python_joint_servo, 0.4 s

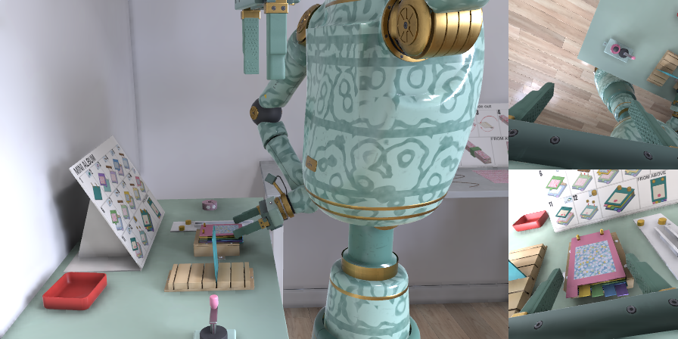R joints 27 45 -120 101 -9 -120 -2, 244 -286 843, 90 -18 -38, -20 -98 0, 92. L joints -3 140 11 122 159 -80 53, 333 318 1292, 0 0 -100, 0 -100 0, 110. Torso joints 469. Base. Camera 495 935 1321, -23 -94 -25, -97 24 -1
right.servo_j([0.474, 0.780, -2.099, 1.761, -0.163, -2.095, -0.028])
right.gripper.move(0.092)
left.servo_j([-0.048, 2.445, 0.188, 2.132, 2.771, -1.399, 0.923])
left.gripper.move(0.110)
torso.move(0.469)
base.move(0.000, 0.000, 0.000)

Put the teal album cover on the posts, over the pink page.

right.servo_j([0.585, 0.875, -2.130, 1.990, -0.095, -2.019, -0.168])
left.servo_j([-0.049, 2.445, 0.188, 2.130, 2.771, -1.399, 0.922])
